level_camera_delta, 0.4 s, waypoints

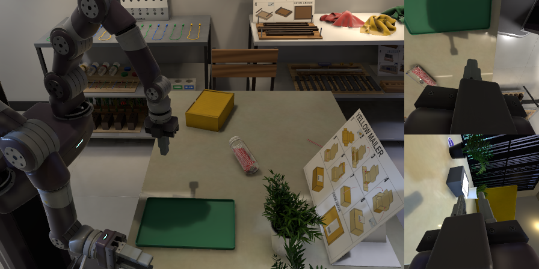R -154 732 523, 93 14 -34, 13 -99 -5, 30. L -142 692 925, 0 100 0, -95 0 32, 0. Base. Camera 1628, -2 57 82, 100 3 0

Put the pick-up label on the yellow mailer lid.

R501500501500500500500 L501500501500500500501 B492436502
